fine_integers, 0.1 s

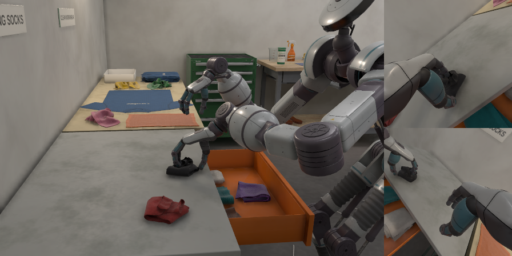R 671 -335 954, 13 6 -99, 90 42 14, 65, tips 21 15 153, 30 101 154, 6 101 155. L 733 15 831, 14 -2 -99, -98 17 -15, 67, tips 21 -15 153, 30 -102 154, 5 -101 154. Base. Camera 906 1321 1394, -13 -94 -30, -99 13 1
67063,-33487,95369,16465,25809,1779,6529,2119,1509,15309,2994,10078,15438,565,10078,15479,73319,1509,83111,-19619,23253,-1705,6664,2111,-1462,15310,3006,-10183,15439,527,-10150,15438,0,0,0

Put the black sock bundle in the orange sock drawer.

67072,-33502,95353,16466,25811,1790,6521,2129,1545,15308,2990,10019,15441,569,10008,15481,72336,628,82883,-20654,22201,-1540,6626,2133,-1506,15310,3004,-10213,15436,541,-10006,15439,17,1,1
